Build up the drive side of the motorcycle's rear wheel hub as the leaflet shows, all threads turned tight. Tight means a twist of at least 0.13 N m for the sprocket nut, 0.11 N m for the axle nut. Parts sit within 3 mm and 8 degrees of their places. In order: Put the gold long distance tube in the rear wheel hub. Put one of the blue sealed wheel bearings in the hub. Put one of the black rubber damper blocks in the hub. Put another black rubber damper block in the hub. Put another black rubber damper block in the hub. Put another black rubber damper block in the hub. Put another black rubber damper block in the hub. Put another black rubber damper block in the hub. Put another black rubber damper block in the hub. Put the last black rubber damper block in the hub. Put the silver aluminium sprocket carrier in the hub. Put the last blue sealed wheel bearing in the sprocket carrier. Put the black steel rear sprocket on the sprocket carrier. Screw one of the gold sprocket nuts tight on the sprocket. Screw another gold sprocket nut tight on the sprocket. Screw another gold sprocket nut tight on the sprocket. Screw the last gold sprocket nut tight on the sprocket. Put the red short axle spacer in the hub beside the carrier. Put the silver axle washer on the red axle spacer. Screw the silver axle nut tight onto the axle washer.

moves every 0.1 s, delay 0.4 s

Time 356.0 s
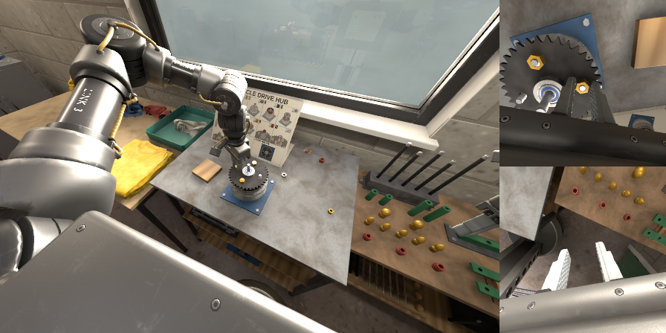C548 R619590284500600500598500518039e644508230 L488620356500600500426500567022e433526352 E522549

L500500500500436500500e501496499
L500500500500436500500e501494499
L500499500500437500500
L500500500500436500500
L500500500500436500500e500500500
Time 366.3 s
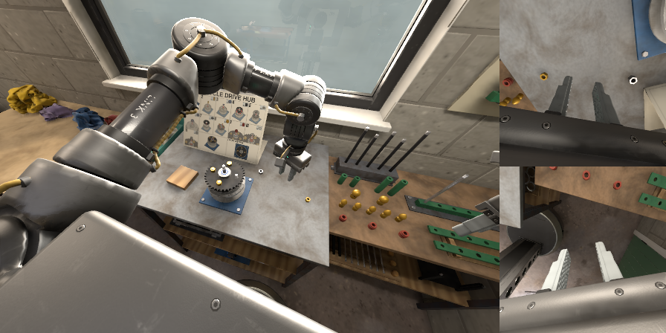C548 R619591284500600500598500518039e644508230 L538622342499600499419500559031e480529345 E522549

L534530490501457499500e533527481
L527528492500466500500e527530483
L518524495500476500500e519525487
L508514499500488500500e509512495
Re500500500 L502505500501496499500
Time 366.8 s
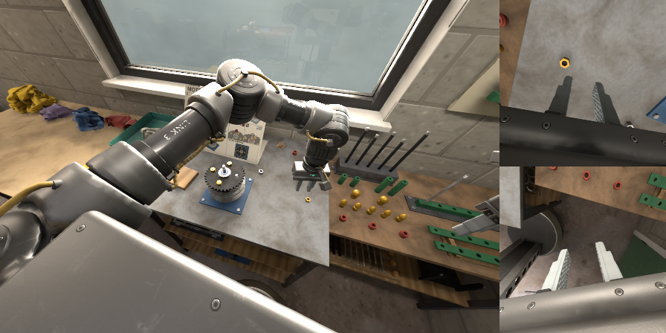C548 R619591285500600500598500518039e644508230 L555637337500600500401500486031e497544338 E522549

hold
hold
hold
hold
L502502501
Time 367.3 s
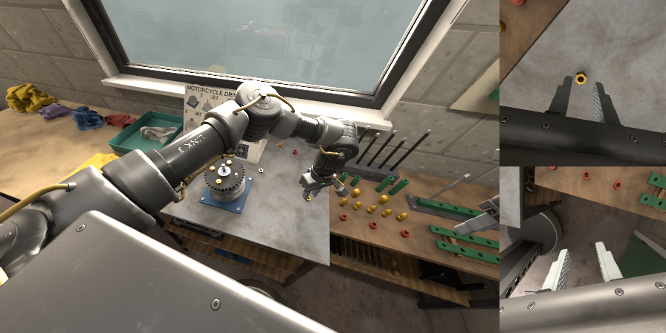C548 R619590285500600500598500518039e644508230 L559642337500600500404500471031e502549334 E522549

L503506502
L502512501
L501516500
L500515500
L500510500
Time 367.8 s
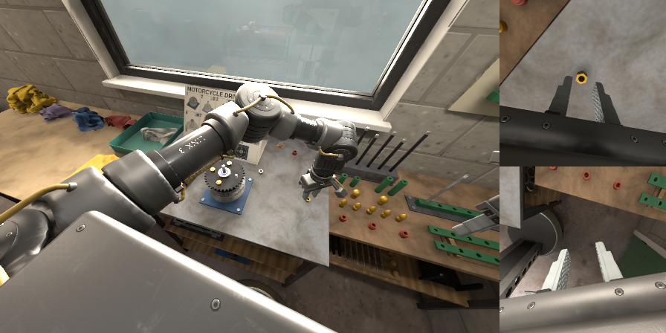C548 R619591284500600500598500518039e644508230 L559643337500600500404500471031e503550333 E522549

L499506500
hold
hold
L500500500
L500500500500500500469
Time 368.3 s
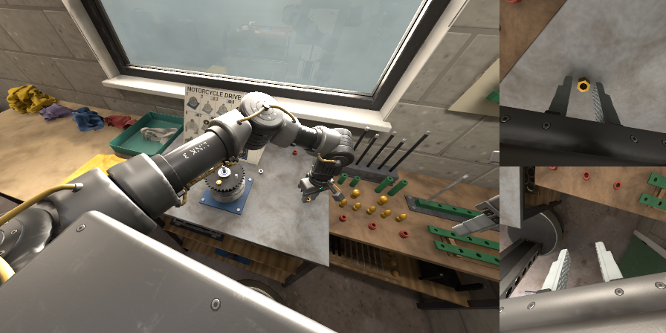C548 R619591284500600500598500518039e644508230 L559649337500600500404500471031e504554332 E522549

hold
hold
hold
hold
hold
hold
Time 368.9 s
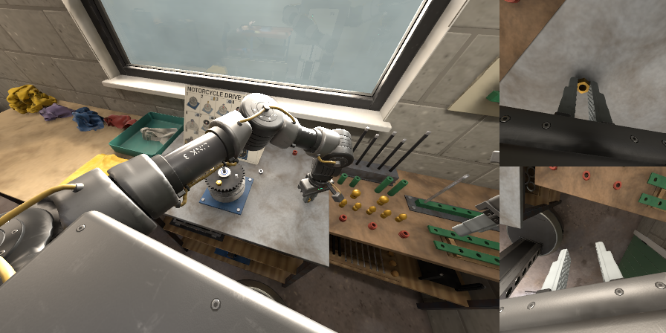C548 R619591284500600500598500518039e644508230 L559649337500600500404500471016e504555332 E522549

hold
L499497500
L497493500
L488487502500495500500
L477482503500489500500
L466477505500482500500e466482525
L459473505499477500500e460475526
L454471505499473500500e458469523
L451470505499470500500e455470521
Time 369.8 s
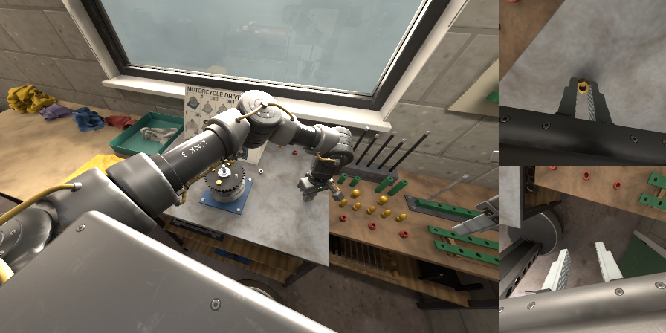C548 R619591285500600500598500518039e644508230 L555645338500600501406500465016e499552337 E522549

L450471505499467501500e454468517
L450471505499466501500e454472514
L449470505499465501500e451470511
L449471506500465500500e449470508
L449471506500465500500e448473505
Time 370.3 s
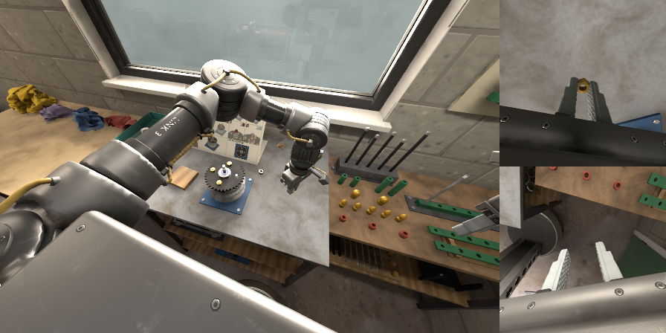C548 R619591284500600500598500518039e644508230 L536633340501600501428501431016e478538348 E522549

L450472505499466501500e448479503
L449475505499467501500e448478499
L450480506499470500500e451477495
L455487505500474500500e455484495
L463495504500478500500e463495497
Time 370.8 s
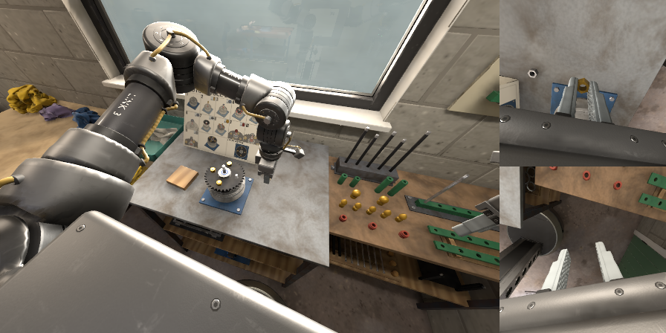C548 R619591284500600500598500518039e645508230 L512618343501600501478501402016e453525352 E522549

L475504503500484501500
L486509502499490501500
L495510501
L499507500500499500500
L500503500
